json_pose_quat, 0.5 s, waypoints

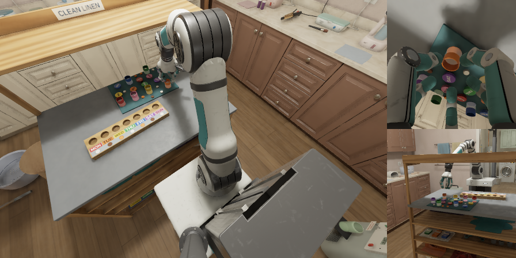R 668 -147 112, 29 -7 -95, 37 93 5, 51, tips 0 -34 147, 31 -10 146, 19 27 147, -19 27 147, -32 -10 146. Base. Camera -1 147 676, 43 -30 -85, -58 -82 0
{"arm": {"position": [0.668, -0.147, 0.112], "rotation": [0.152, 0.191, 0.970, -0.007], "gripper": 0.051, "thumb": [0.000, -0.034, 0.147], "index": [0.031, -0.010, 0.146], "middle": [0.019, 0.027, 0.147], "ring": [-0.019, 0.027, 0.147], "little": [-0.032, -0.010, 0.146]}, "base": [0.000, 0.000, 0.000]}

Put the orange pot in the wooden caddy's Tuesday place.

{"arm": {"position": [0.678, -0.141, 0.113], "rotation": [0.156, 0.192, 0.969, -0.005], "gripper": 0.053, "index": [0.033, -0.011, 0.146], "middle": [0.020, 0.028, 0.147], "ring": [-0.020, 0.028, 0.147], "little": [-0.033, -0.011, 0.146]}}
